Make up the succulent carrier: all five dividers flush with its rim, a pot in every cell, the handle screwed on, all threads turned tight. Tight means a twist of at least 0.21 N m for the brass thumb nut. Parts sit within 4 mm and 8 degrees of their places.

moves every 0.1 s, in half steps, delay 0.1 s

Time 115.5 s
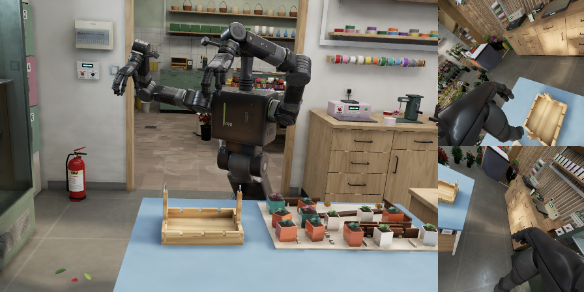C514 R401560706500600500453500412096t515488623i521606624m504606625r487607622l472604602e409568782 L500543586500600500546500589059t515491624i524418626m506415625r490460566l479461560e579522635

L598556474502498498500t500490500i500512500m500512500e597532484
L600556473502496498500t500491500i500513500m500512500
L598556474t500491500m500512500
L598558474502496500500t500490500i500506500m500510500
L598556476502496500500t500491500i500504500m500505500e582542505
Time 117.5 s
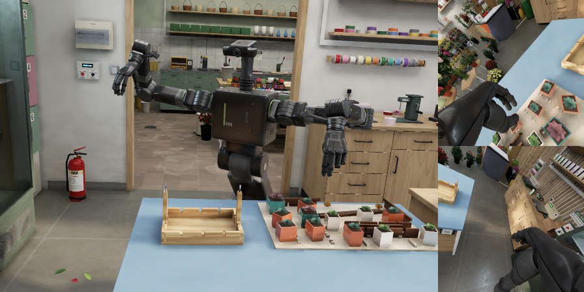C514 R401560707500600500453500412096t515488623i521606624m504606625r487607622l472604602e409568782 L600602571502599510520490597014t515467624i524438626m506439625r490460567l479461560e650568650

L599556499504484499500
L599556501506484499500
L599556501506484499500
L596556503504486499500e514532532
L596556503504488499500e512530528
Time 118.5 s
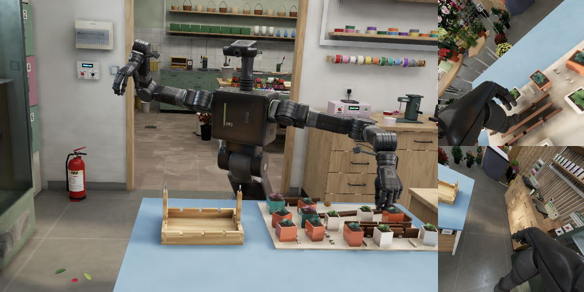C514 R401560707500600500453500412096t515488623i521606624m504606625r487607622l472604602e409568782 L651632574499598518497482598014t515467624i524438626m506439625r490460567l479461560e658582666

L563556500
L536548501500496500500
L514536500
L504524499
L498510500
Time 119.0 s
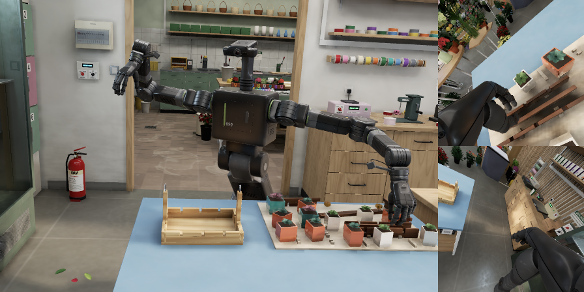C514 R402560707500600500453500412096t515488623i521606624m504606625r487607622l472604602e409568782 L663644575498598519493481598014t515467624i524438626m506439625r490460567l479461560e658582666

hold
hold
hold
L498500498
hold
hold
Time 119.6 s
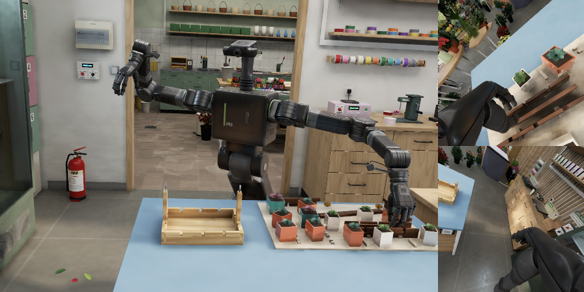C514 R401560707500600500453500412096t515488623i521606624m504606625r487607622l472604602e409568782 L663646575498598519493481598014t515467624i524438626m506439625r490460567l479461560e658582666

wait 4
L494496497
hold
hold
hold
L493508495e499486494
L487518490500502500500e494480483
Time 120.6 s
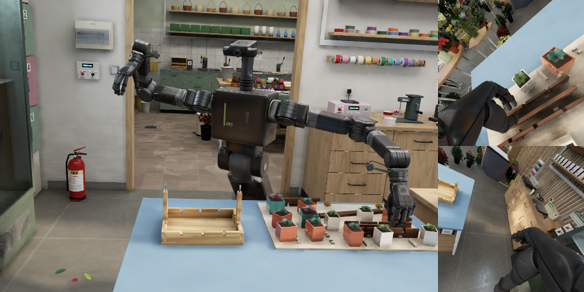C514 R401560707500600500453500412096t515488623i521606624m504606625r487607622l472604602e409568782 L663645575498598519493481598014t515467624i524438626m506439625r490460567l479461560e658582666

L489526491
L495526493t500498500i500504500m500502500
L498522498t500495500i500506500m500504500
L498512500i500506500m500504500
L498504500t500496500i500506499m500505500
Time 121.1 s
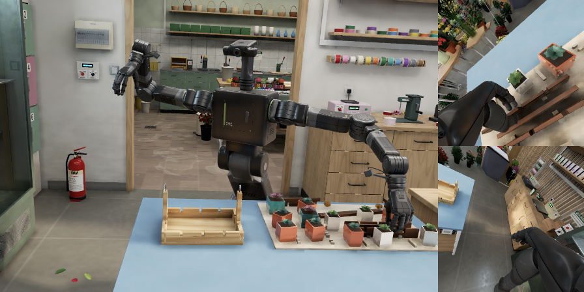C514 R401560706500600500453500412096t515488623i521606624m504606625r487607622l472604602e409568782 L661651573498598519494481598010t515466624i524441626m506441625r490460567l479461560e657579662

Lt500501500i500501499m500505500
Lt500498499i500502499m501500500
Lt500493498i499503499m500500499r500500499l500500499
Lt501487496i499505499m500501498r500500497l501500497
Lt501489497m499503498
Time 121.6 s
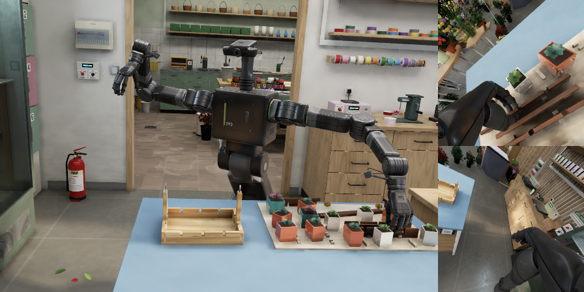C514 R401560707500600500453500412096t515488623i521606624m504606625r487607622l472604602e409568782 L661652573499598519494481598006t515465624i524444625m507444625r490460566l479461560e657579662

Lt501491497r500500497l501499497
Li498506498r500500497l501500497
Lr500500497
L498488500r500500497l500500498
L498468500
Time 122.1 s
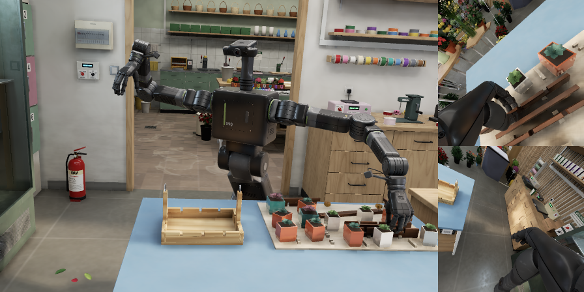C514 R401560707500600500453500412096t515488623i521606624m504606625r487607622l472604602e409568782 L661652573498598519494481598004t515463624i524444626m506443625r490460562l479461555e657579662

L486442502i499506498r500500497l500500498
L468420510
L445416517t501492498r500499497l500499498
L420430526
L399452529
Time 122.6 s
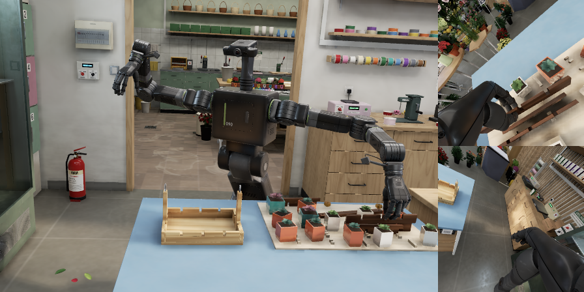C514 R402560707500600500453500412096t515488623i521606624m504606625r487607622l472604602e409568782 L656638575499598519494481598004t515463624i524444626m506443625r491460558l479460553e659581667

L391472532
L389486534500500500500m500504499r499499499l500499499
L386492536
L384494535500500500500
L386496536500500500500m500504498r500498499
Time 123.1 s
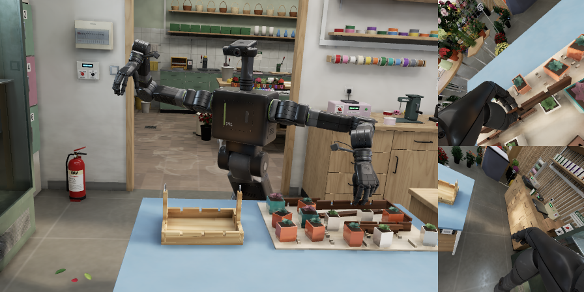C514 R401560707500600500453500412096t515488623i521606624m504606625r487607622l472604602e409568782 L629630583499598518493482598004t515463624i524444626m506443625r490459556l478459551e660581670

L386498536
L387496534498500502500
L387496534
L387496534498498500500
L385498533498498500500
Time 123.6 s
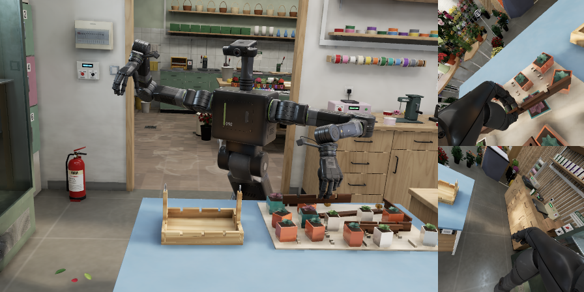C514 R401560707500600500453500412096t515488623i521606624m504606625r487607622l472604602e409568782 L600630591499599516493484598004t515463624i524444626m506444625r490457556l478458551e657576662

L387496530
Re500500498 L385496527498500502500e440464422
L384496525
L386496521
L385498519498498500500
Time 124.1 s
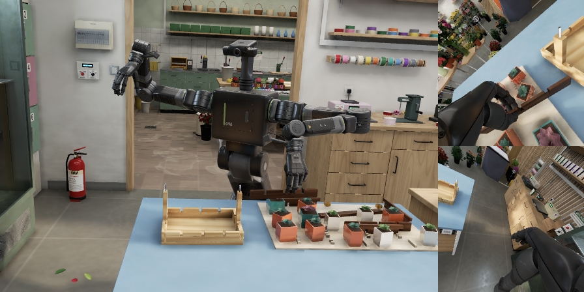C514 R401560707500600500453500412096t515488623i521606624m504606625r487607622l472604602e409568782 L571629599499599514493486599004t515463624i524444626m506444625r490457556l478458551e644568643

L383496513e391466425
L384496509e387470435
L383496501498500502500e382474446
Re502500498 L384496495498500502500
L387496481
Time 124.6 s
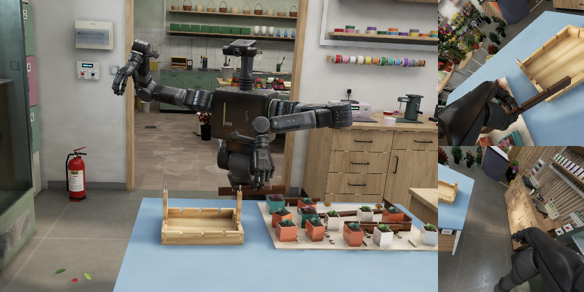C514 R401560706500600500453500412096t515488623i521606624m504606625r487607622l472604602e409568782 L541628601499599512492488599004t515463624i524444626m506444625r490457556l478458551e617560624

L391492468498500500500
L395500456
L398500446498500502500
L405508441
L411524440498500502500
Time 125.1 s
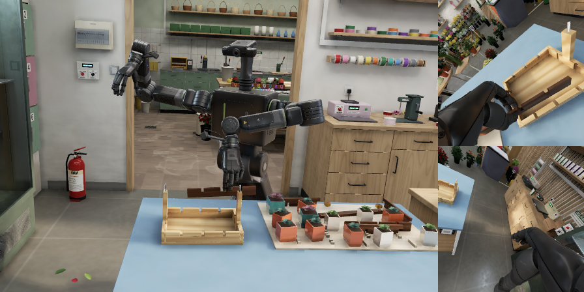C514 R401561706500600500453500412096t515488623i521606624m504606625r487607622l472604602e409568782 L512628592500599511491489599004t515463624i524444626m506444625r490457556l478458551e588560617

L432538453
L459548471e447528503
L486546486
L499534494
L504518499
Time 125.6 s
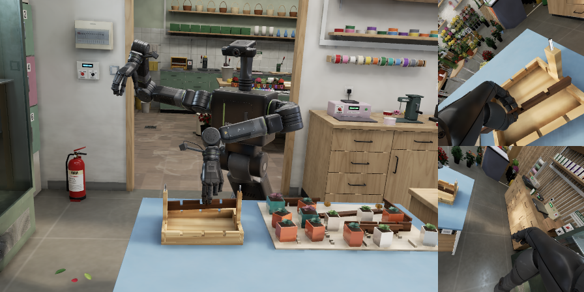C514 R400561706500600500453500412096t515488623i521606624m504606625r487607622l472604602e409568782 L497638582500599511491489599004t515463624i524444626m506444625r490457556l478458551e571567617

L504506501
hold
hold
hold
hold
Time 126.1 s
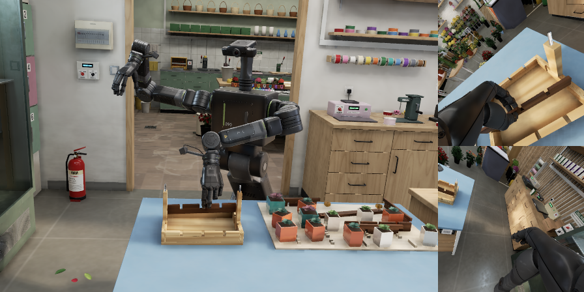C514 R401561706500600500453500412096t515488623i521606624m504606625r487607622l472604602e409568782 L497640582499599510491490599004t515463624i524444626m506444625r490457556l478458551e571568617

L506496501
L508496501
hold
hold
hold
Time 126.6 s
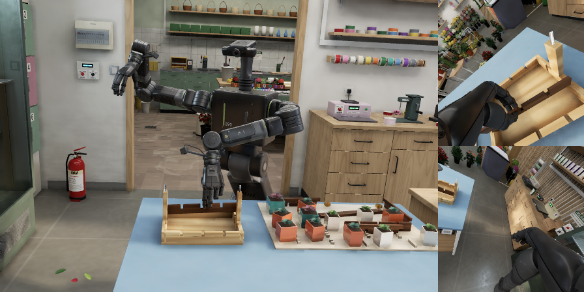C514 R401561706500600500453500412096t515488623i521606624m504606625r487607622l472604602e409568782 L497640582499599510491490599004t515463624i524444626m506444625r490457556l478458551e571568617

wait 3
L504500501
L504500501496498503500
L504502501495498505500
L504502501495498505500
L504502501495498505500
L502502502493498505500
